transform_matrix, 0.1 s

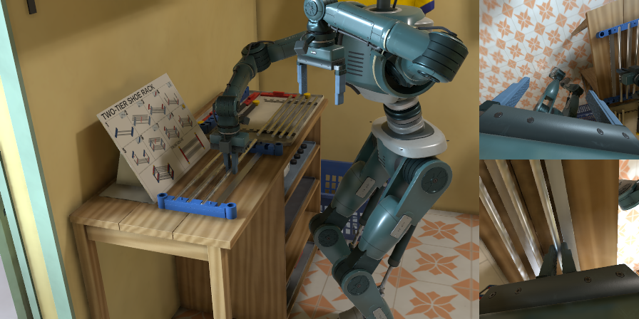R 488 -17 35, -1 -3 -100, -86 52 -1, 11. L 300 280 352, -1 0 -100, 48 -88 0, 110. Base. Camera 694 1524 784, -14 -90 -42, -98 17 -5
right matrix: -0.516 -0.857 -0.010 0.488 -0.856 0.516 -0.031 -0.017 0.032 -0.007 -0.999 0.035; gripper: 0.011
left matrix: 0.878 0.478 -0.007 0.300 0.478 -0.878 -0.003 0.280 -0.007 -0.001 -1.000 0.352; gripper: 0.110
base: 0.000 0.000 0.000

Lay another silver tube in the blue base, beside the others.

right matrix: -0.516 -0.857 0.000 0.489 -0.857 0.516 -0.011 -0.017 0.009 -0.006 -1.000 0.031; gripper: 0.000
left matrix: 0.878 0.478 -0.007 0.300 0.478 -0.878 -0.003 0.279 -0.007 -0.001 -1.000 0.352
